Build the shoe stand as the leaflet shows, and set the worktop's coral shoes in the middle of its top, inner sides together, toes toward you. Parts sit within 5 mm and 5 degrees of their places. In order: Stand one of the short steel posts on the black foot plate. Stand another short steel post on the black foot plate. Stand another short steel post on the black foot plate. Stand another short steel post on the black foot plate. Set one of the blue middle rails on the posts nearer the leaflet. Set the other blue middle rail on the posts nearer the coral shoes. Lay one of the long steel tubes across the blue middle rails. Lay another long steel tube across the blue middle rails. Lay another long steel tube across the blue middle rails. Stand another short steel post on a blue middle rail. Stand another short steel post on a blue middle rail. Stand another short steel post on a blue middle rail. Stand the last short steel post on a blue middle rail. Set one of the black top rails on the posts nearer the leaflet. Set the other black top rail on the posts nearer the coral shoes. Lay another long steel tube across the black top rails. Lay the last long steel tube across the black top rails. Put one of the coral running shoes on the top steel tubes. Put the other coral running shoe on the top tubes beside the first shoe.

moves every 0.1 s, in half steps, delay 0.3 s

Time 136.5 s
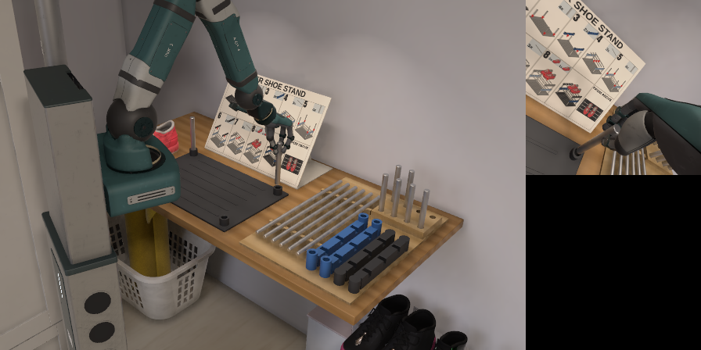C528 R514687644504600504578494562005t515536624i525556626m506556625e459559594

R502518498
R500518500
R498520502
R498520502
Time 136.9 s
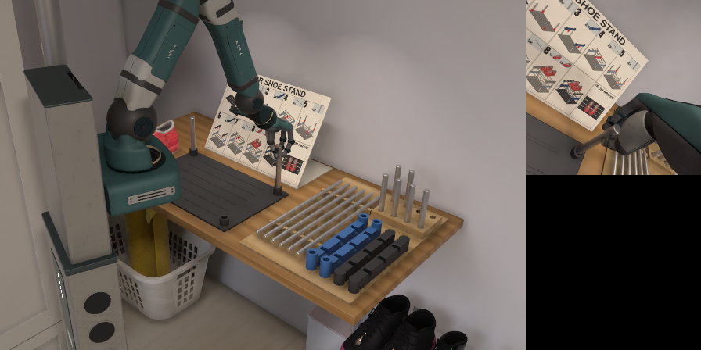C528 R514691643504600504578494562005t515536624i525556626m506556625e462561596

R496518500
R498510500
R498504500
Rt503517494i496486494m500493497
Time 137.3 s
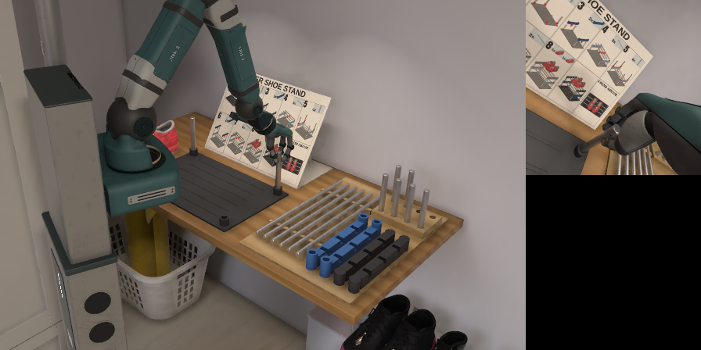C528 R514695644504600504578494562005t515536624i525556626m506556625e465563598

Rt503519493i495485494m500492496
Rt502515495i496488496m500494497
Rt501505499i499496499m500498499
Rt500499500i501501500m500501500
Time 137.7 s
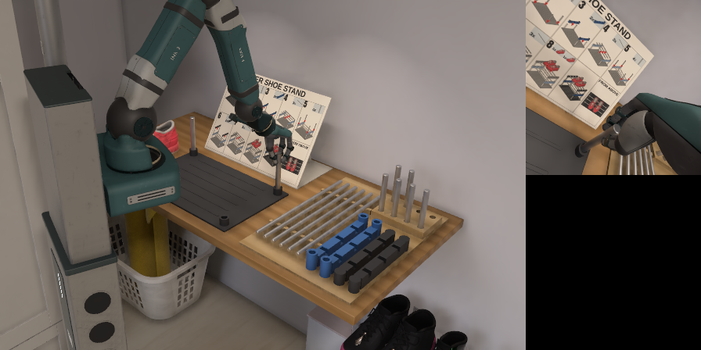C528 R514696644504600504578494562005t515536624i525556626m506556625e465564599

Rt500497500i500503499m500503500
Rt500495500i500505499m500505500
R500502500t500487500i500511499m500514500
Rt501490499i499512499
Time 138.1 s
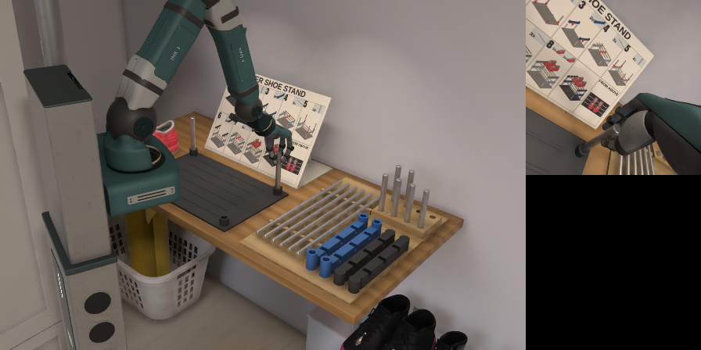C528 R514696644504600504578494562008t514534625i526558627m506557625e465564599

Rt501495500i498507500m500507500
hold
hold
R500496500
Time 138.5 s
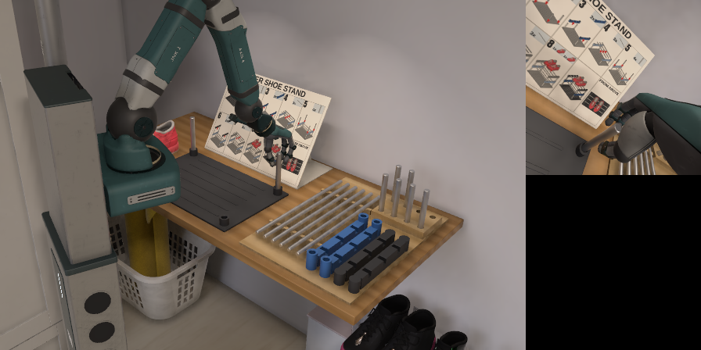C528 R514696644504600504578494562031t515524624i525569625m506570625e465564599

R500478500
R500458500
R500438500
R504428496500502500500
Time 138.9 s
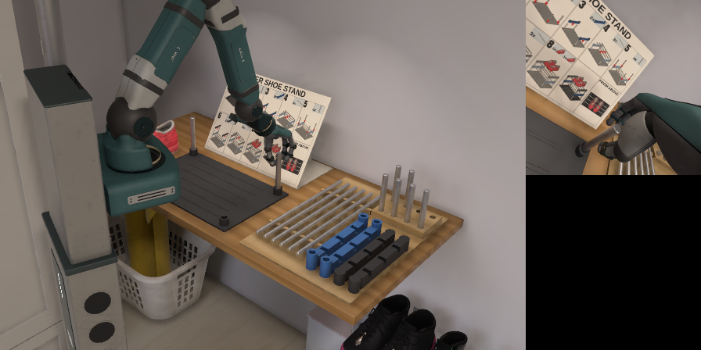C528 R514695644504600504578494562031t515524625i524570626m506570625e465564599

R529438485500508500500
R558454471500514500500
R580474460498518502500
R591490453498520502500
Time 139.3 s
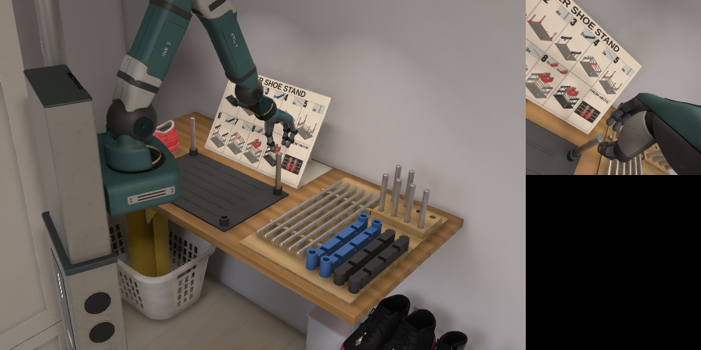C528 R515682643504600505579494561031t515524625i524570626m506570625e457557592

R597498449498520500500
R599498447498520500500
R597498445498520500500
R597498445498518500500
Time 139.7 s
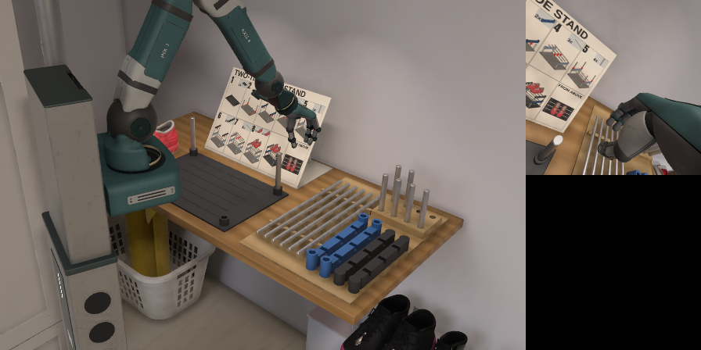C528 R532677635503600503587495550031t515524625i524570626m506570625e459557588

R597498445498516500500
R597500445498516500500
R597500445500516500500
R597498447500514500500
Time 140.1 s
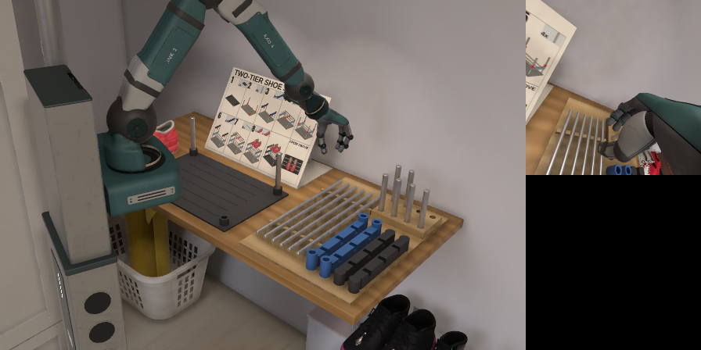C528 R553677624503600502593497537031t515524625i524570626m506570625e468561586

R595498447498514500500
R595498447498512500500
R597498447498512500500
R597498447500512500500
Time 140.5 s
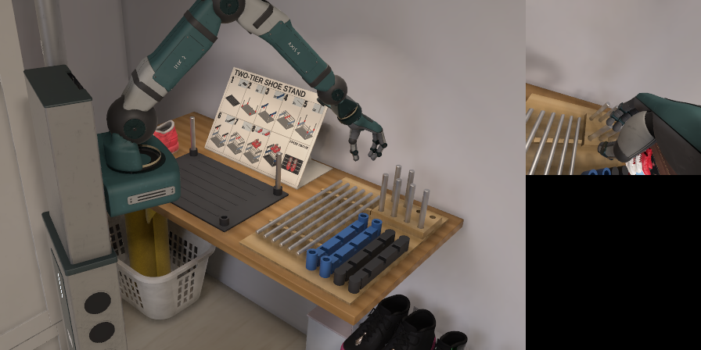C528 R574676613501600501596498526031t515524625i524570626m506570625e479568583

R595498447500512500500
R591502449500510500500
R580518456498508500500
R564532465500506498500
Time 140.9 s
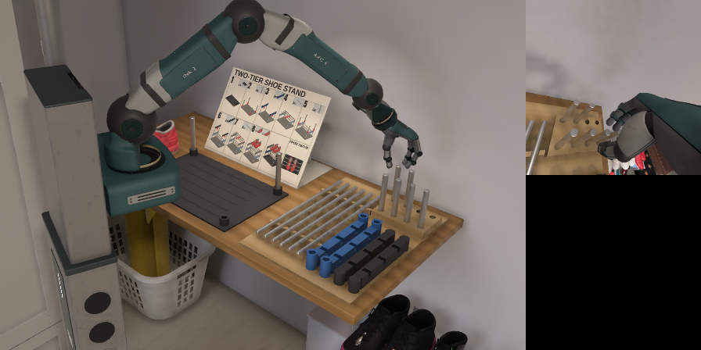C528 R595676602500600500598500517031t515524625i524570626m506570625e490578580

R537538478
R514536493500500498500
R502522498
hold
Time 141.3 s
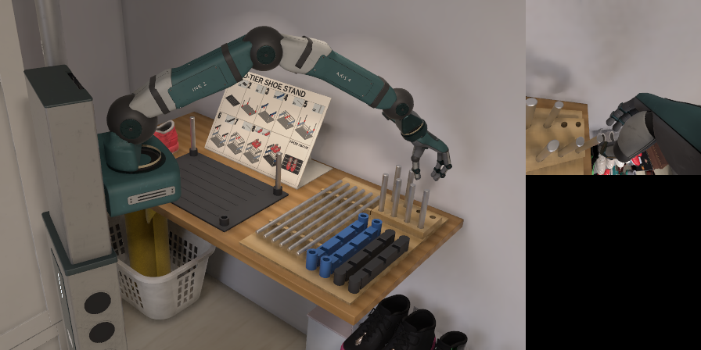C528 R611681593499600500599501512031t515524625i524570626m506570625e501592577

hold
R500500500500500500500
hold
hold
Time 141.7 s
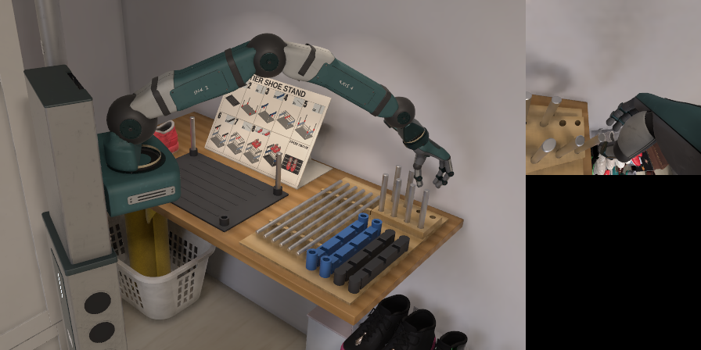C528 R611684593500600500599500512031t515524625i524570626m506570625e503596576

hold
R500514500
R500530500
R500538500
R500536500
R498534500
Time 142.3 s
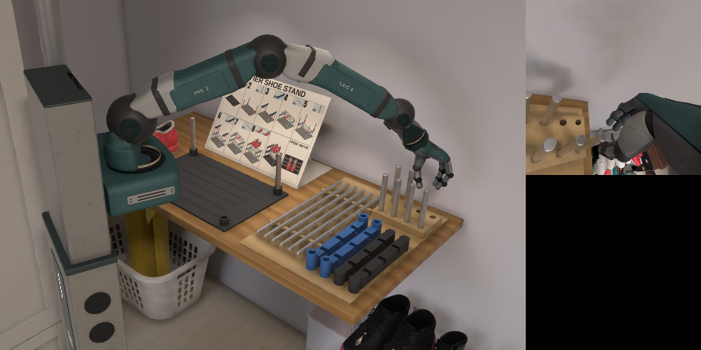C528 R611687593500600500599500512031t515524625i524570626m506570625e503597576

R500528500
R500516500
hold
hold
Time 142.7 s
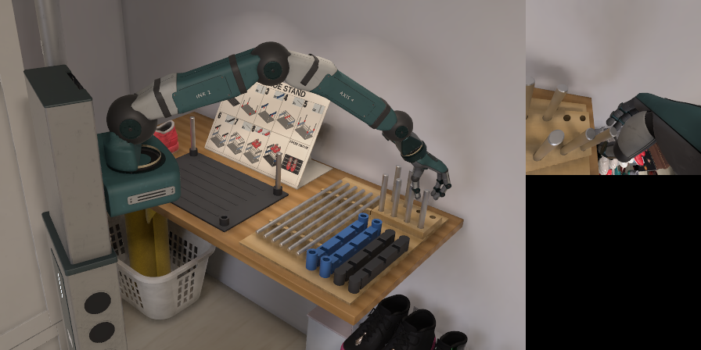C528 R611694593500600500599500512031t515524625i524570626m506570625e505601577

Rt500506500i500495500m501496501
hold
Rt500506500i500494500m500495500
Rt500505500i500494500m500494500
Rt500505500i500494500m500494500
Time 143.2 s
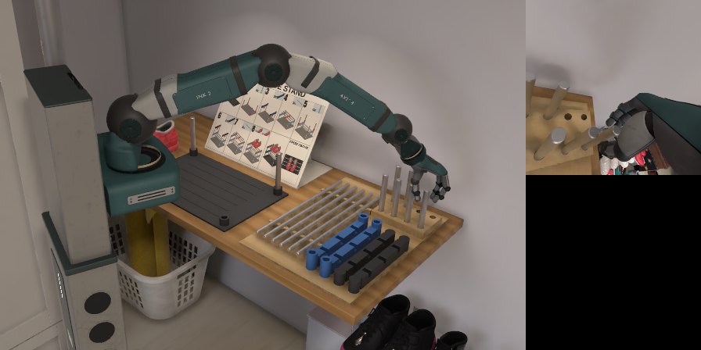C528 R611696593500600500599500512026t515527625i524567626m506568626e505602577

Rt500505500i500494500m500494500
Rt500505500i500494500m500494500
Rt500500499i500499499m500494499
Rt500500499m500494499
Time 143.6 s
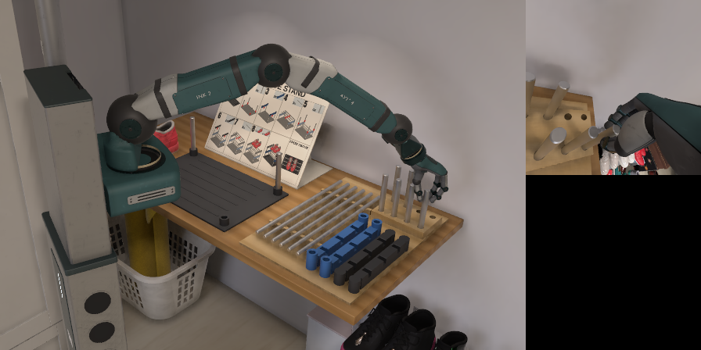C528 R611696593500600500599500512013t515533625i524560626m507561626e505602577

Rt501511497i499494498m500497498
Rt501520494i498490498m499495497
hold
R500496500i498490497m499494497
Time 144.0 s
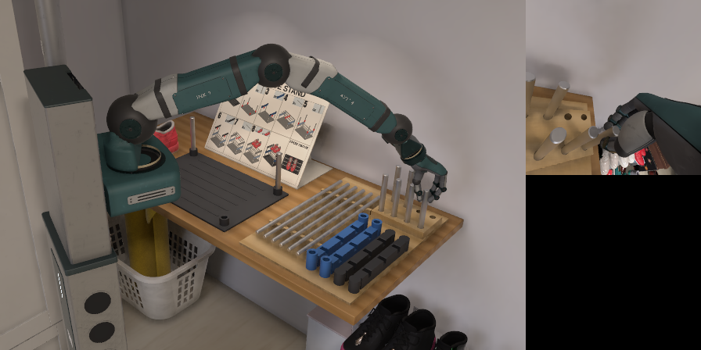C528 R611696593500600500599500512010t515532625i524559625m507556626e505602577

R500478500t502516495
R498456500i498489496
R494438494m500494497
R487428485500502500500t503517494i497488496
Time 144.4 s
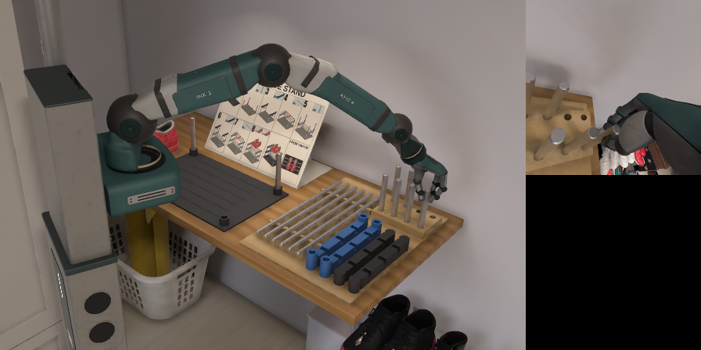C528 R611695593500600500599500512007t514536624i524558626m506556625e505602577

R464444460500506500500t504519493i497487495m500493497
R437466441500508500500t504521492m500492496
R414484452500506502500i497486494
R401492477
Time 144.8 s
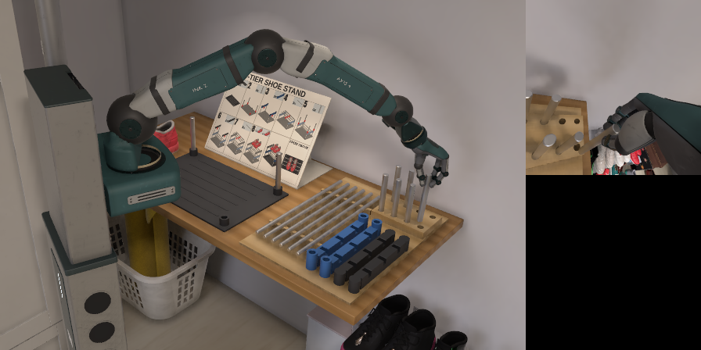C528 R609682590500600500599500511006t514536624i524558626m506556625e502594576

R398498505500498502500
R397502525500494502500
R396504533500492502500
R396504537500492502500
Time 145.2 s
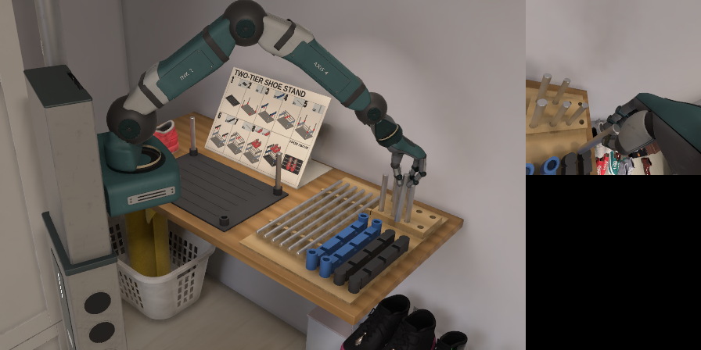C528 R590678582500600500600500507006t514536624i525557626m506556625e491577572

R396504539500490502500
R396504537500490502500
R398504539500490502500
R398504539500488502500
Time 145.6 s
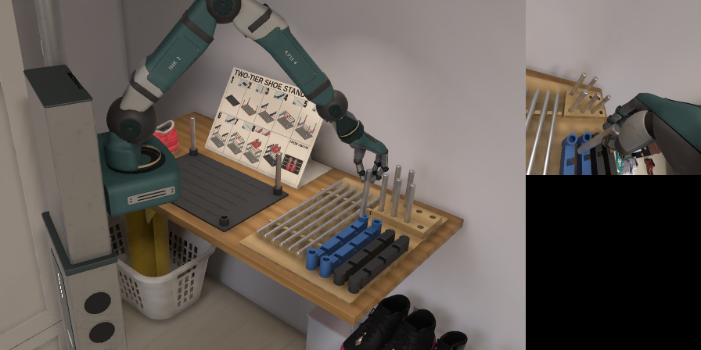C528 R567679589500600500599500513006t514536624i525557626m506556625e478566574

R396504539500486502500t505521492i496486494
R396504541500486502500
R398504541502486502500
R398504541500484502500
